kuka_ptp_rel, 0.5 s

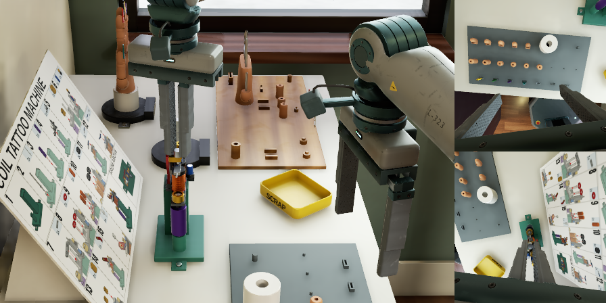R joints 87 13 -76 67 82 -101 -4, 725 -58 194, 0 0 -100, 84 -54 0, 12. L joints 78 42 -70 118 88 -105 75, 528 196 177, 0 0 -100, 0 -100 0, 128. Torso joints 696. Base. Camera 914 925 767, -23 -83 -50, -97 25 1

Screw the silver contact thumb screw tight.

R: PTP_REL {A1 0.59, A2 0.19, A3 -0.76, A4 0.35, A5 0.55, A6 0.35, A7 1.69}
R: GRIP(16.0)
L: PTP_REL {A1 0.26, A2 -0.05, A3 0.14, A4 -0.03, A5 0.31, A6 -0.21, A7 0.08}
SET_torso({t1 -2.8})
